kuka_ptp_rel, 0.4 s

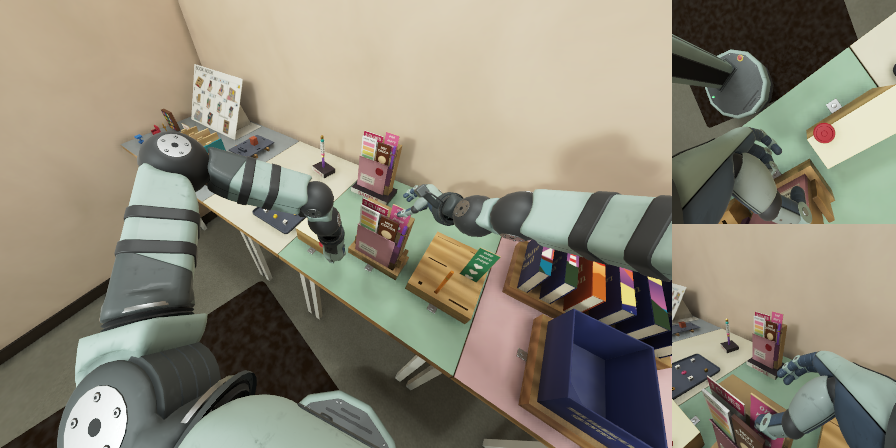R joints 134 10 36 101 7 12 22, 581 40 264, 9 66 -75, 100 -8 4, 50, tips 12 8 104, 20 70 105, 5 71 105, -9 34 55. L joints 116 36 52 113 53 4 167, 514 189 116, 81 -1 -59, 59 11 80, 31, tips 13 -10 92, 13 -70 93, 5 -36 63, -8 -33 56. Torso joints 737. Base. Camera 127 32 672, 61 26 -75, 39 -92 0

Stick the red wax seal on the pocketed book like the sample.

R: PTP_REL {A1 0.04, A2 -0.01, A3 0.02, A4 0.06, A5 0.03, A6 0.04, A7 0.03}
R: GRIP(50.2)
L: PTP_REL {A1 0.56, A2 -3.17, A3 -0.39, A4 -14.79, A5 5.66, A6 -23.48, A7 -5.64}
L: GRIP(28.2)
L: SET_thumb({thumb_x 0.0, thumb_y -2.3, thumb_z 0.0})
L: SET_index({index_x 0.0, index_y 1.7, index_z -0.9})
